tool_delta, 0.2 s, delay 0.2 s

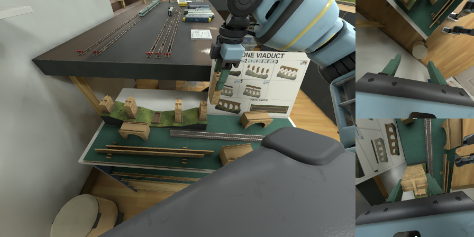R 141 231 368, 0 100 0, -1 0 -100, 56. L -443 151 232, -2 100 0, 42 1 -91, 70. Base. Head -26 50. Camera 473, 0 77 64, 100 0 0

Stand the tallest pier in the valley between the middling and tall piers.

R395496495500500502492 L500500500 B500500500 E501500
